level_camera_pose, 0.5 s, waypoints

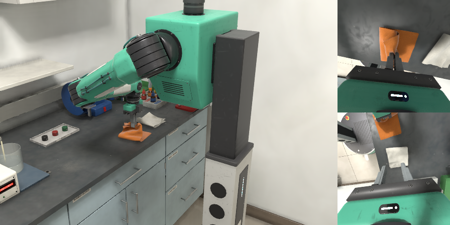R -74 620 1800, -13 97 -20, -85 0 53, 42. L -170 762 1625, 0 100 -1, 46 1 89, 3. Base. Camera 832, 0 39 92, 100 -1 0
R482655700487597480415500553042 L457691656500600499546501589003 B500500500

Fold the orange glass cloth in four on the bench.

L460698662500600500546500589000
